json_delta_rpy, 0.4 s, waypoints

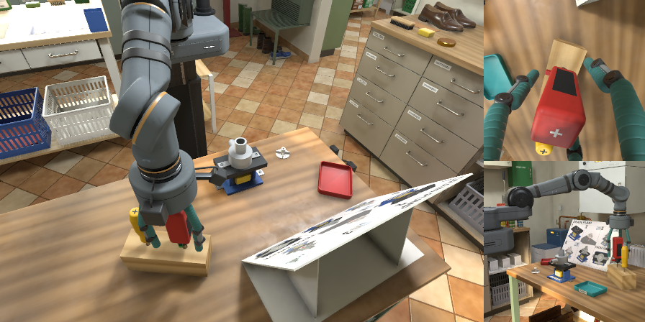R 691 -167 137, -1 1 -100, 87 50 0, 85. Base. Camera 1006 -186 637, -64 32 -70, 43 90 2

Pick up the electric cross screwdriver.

{"arm": {"position": {"x": 0.6, "y": 0.4, "z": -24.4}, "rotation": {"roll": -0.1, "pitch": -0.3, "yaw": 0.0}}, "base": {"forward": -0.1, "left": -0.8, "turn_left": 0.0}}
